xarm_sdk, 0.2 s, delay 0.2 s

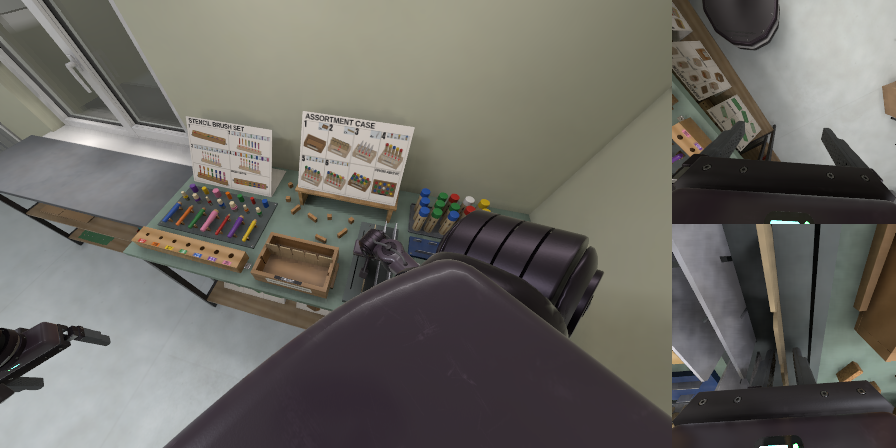R 339 -411 848, 17 -25 -95, 83 56 0, 24. L 510 343 1067, 0 0 -100, 0 100 0, 110. Base. Head -41 54. Camera 110 -47 1632, 44 -38 -81, -65 -76 0
right.set_servo_cartesian([338.8, -410.8, 848.0, -179.9, 17.5, 124.4])
right.set_gripper_position(189)
left.set_servo_cartesian([509.7, 343.1, 1067.3, -179.9, -0.1, -180.0])
left.set_gripper_position(850)
base.move(0.0, 0.0, 0.0)
head.move(-40.7, 54.3)

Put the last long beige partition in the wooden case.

right.set_servo_cartesian([338.6, -411.2, 847.8, -179.9, 17.4, 124.4])
right.set_gripper_position(4)
left.set_servo_cartesian([509.8, 342.9, 1067.3, -179.9, -0.1, -180.0])
base.move(-0.1, 0.0, 0.0)
